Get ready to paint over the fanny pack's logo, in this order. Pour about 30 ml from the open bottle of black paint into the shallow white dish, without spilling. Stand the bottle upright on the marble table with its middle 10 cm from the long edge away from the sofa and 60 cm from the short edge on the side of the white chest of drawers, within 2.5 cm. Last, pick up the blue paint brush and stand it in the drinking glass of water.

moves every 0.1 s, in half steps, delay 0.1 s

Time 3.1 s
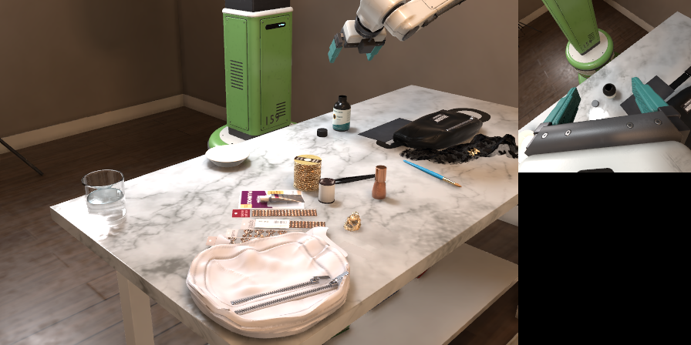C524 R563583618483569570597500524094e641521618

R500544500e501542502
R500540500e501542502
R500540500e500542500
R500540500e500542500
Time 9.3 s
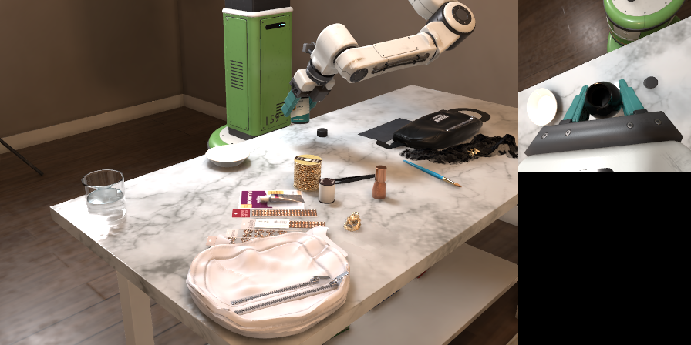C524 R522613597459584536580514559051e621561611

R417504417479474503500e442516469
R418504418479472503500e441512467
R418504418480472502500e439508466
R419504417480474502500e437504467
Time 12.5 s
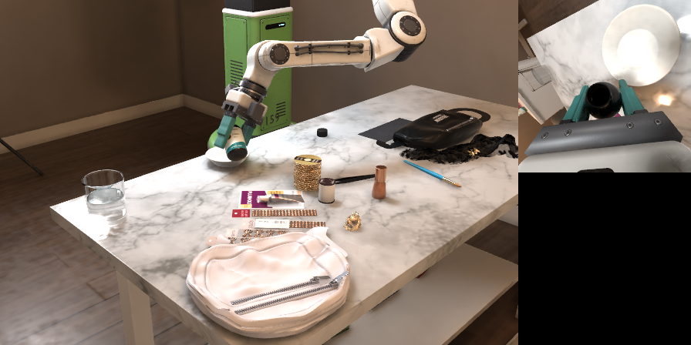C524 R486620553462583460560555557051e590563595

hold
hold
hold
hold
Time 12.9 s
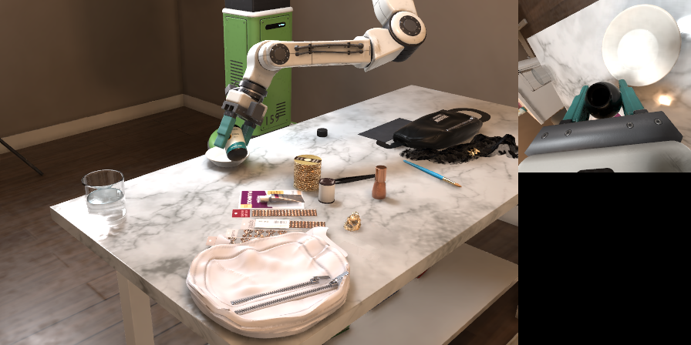C524 R486620553462583460560555557051e590563595

hold
hold
hold
hold
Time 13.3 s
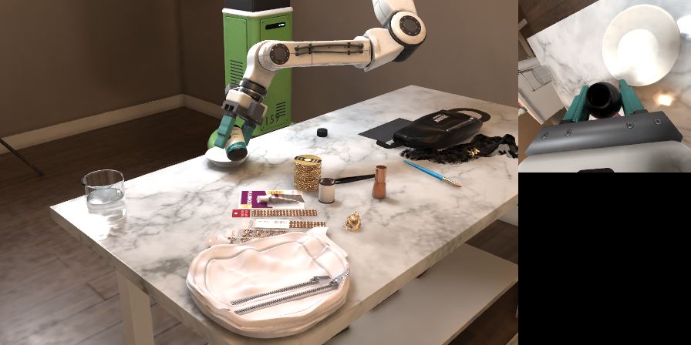C524 R486620553462583460560555557051e590563595

hold
hold
hold
hold
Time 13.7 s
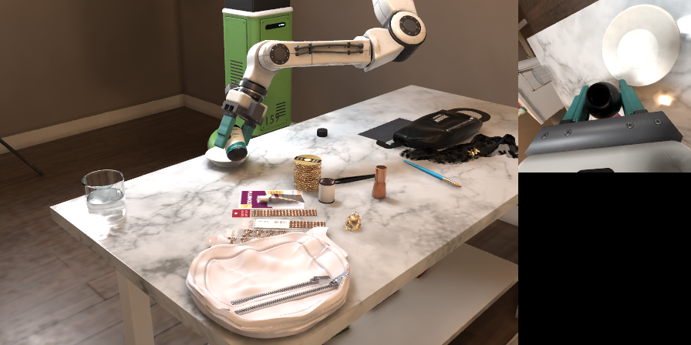C524 R486620553462583460560555557051e590563595

hold
hold
hold
hold
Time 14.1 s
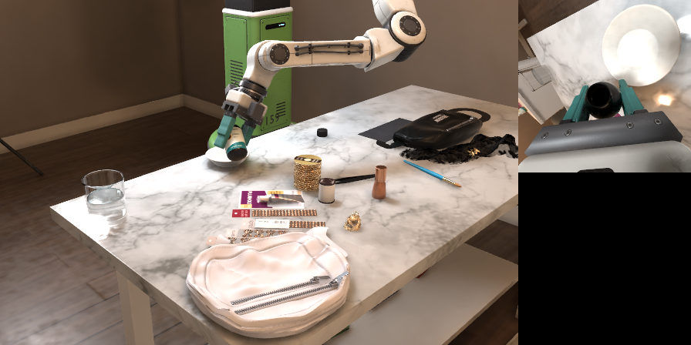C524 R486620553462583460560555557051e590563595

hold
hold
hold
hold
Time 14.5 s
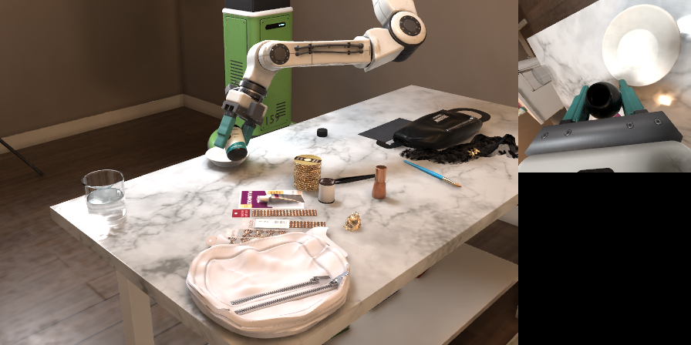C524 R486620553462583460560555557051e590563595

hold
hold
hold
hold
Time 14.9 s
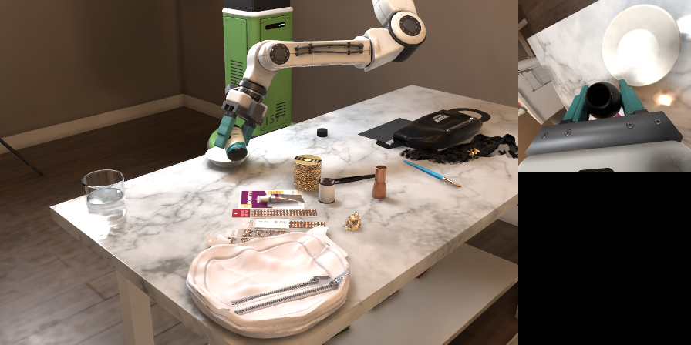C524 R486620553462583460560555557051e590563595

hold
hold
hold
hold
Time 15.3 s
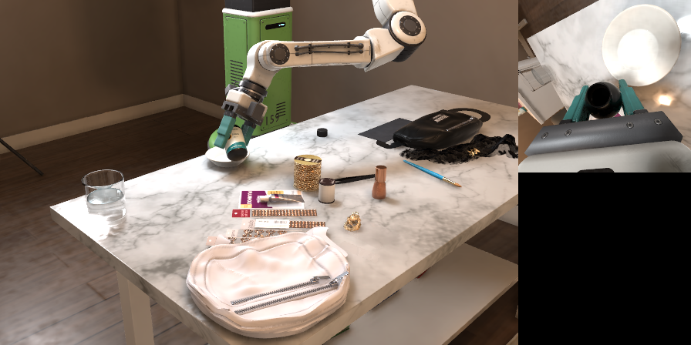C524 R486620553462583460560555557051e590563595

hold
hold
hold
hold
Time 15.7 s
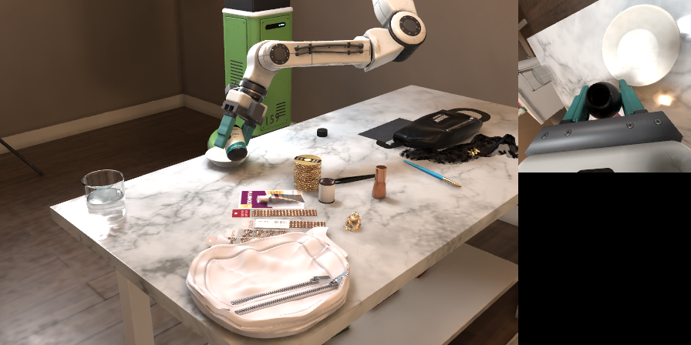C524 R486620553462583460560555557051e590563595

R502498496489500497500
R502496492478500494500
R502496492473500493500
R501494495472500491500e493504504
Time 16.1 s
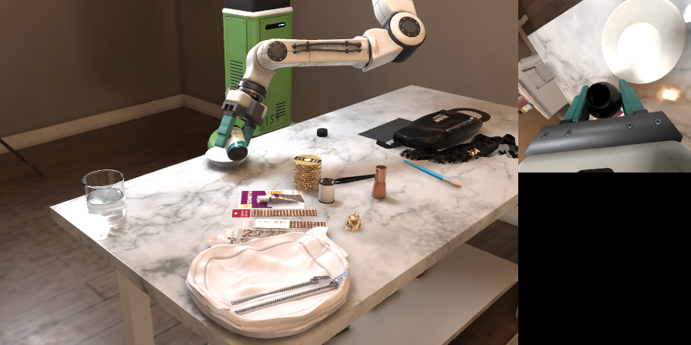C524 R486620552465579450563560550051e589564596

R501494495472498491500
R501494495472498491500
R502496496473500493500
R502496496474500492500e493506504
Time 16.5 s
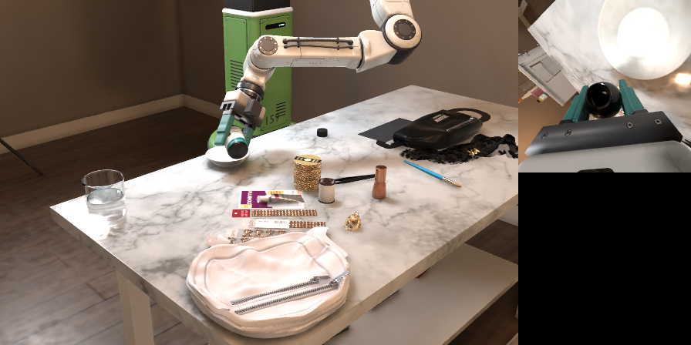C524 R487619551469569434566565537051e588566597

R501498495477500493500
R499500498478500494500
R500500500481500495500
R500502500485500495500
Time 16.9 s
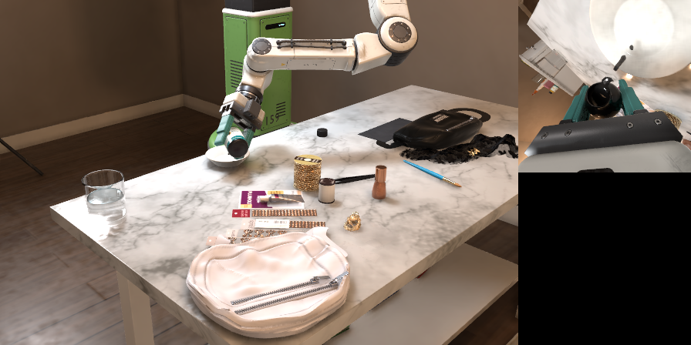C524 R487619550472559424569567527051e586567599

R500500500488500495500
R500500500489500497500
R500500500492500498500
R502500499495500499500
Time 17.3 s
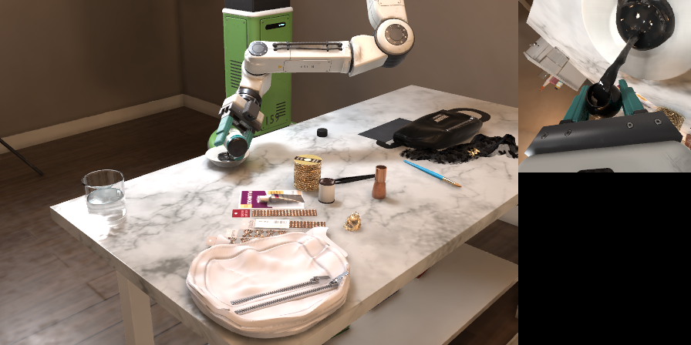C524 R487619550474554420571567522051e585568600

R502498499495500499500
Re495498496
R498498501497498499500
R500498500496500498500
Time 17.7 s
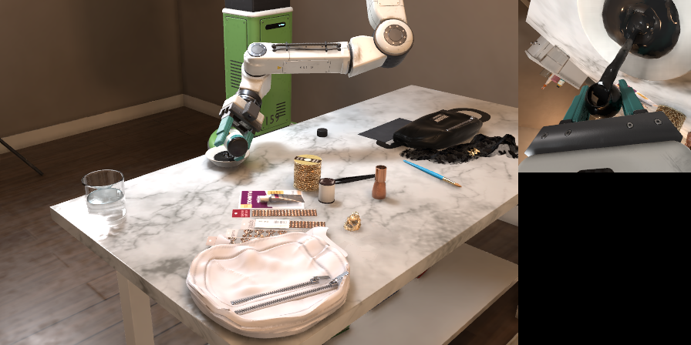C524 R487619550475552418571567520051e584568600

R501498502496500498500
hold
R498500501505500501500
R498502501514500504500
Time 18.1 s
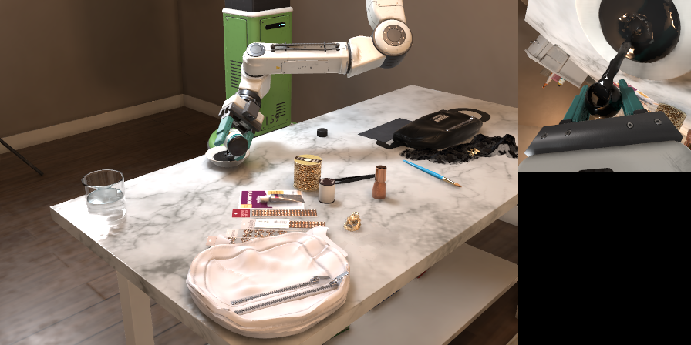C524 R487619550475552418572567520051e584568600

R500500500523500507500e512488488
R499496503532500511500
R499496503537500511500
R499500505537500511500
